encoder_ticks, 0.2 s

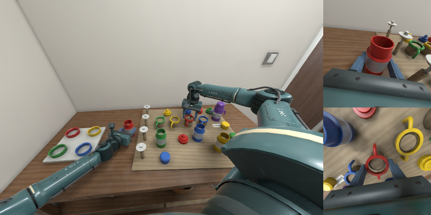R joints 78 75 -86 82 -92 82 -116, 445 -508 891, 0 0 -100, 84 55 0, 61. L joints 61 6 -92 67 -14 -16 -97, 593 -157 865, 63 -71 -30, -75 -66 -1, 56. Torso joints 387. Base. Head -35 34. Camera 102 -51 1334, 68 -47 -56, -57 -82 0
2935,2901,1069,2980,1000,2981,726,61,2746,2121,1004,2815,1887,1866,944,56,387,0,0,2048,1652,2434

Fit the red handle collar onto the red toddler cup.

2995,2889,1065,3004,1005,3036,752,51,2743,2120,1006,2813,1884,1868,944,47,388,0,0,2048,1653,2434
